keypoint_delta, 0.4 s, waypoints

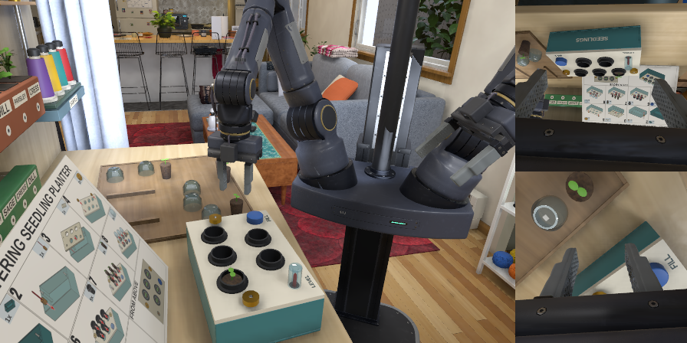R -44 376 751, 0 100 0, 95 0 -31, 48. L 319 241 586, -68 73 -5, 8 0 -100, 110. Base. Camera 1364, 1 41 91, 100 -2 0

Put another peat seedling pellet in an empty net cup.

R499528561499500501499500501 L500500500500499501500499501 B500500501
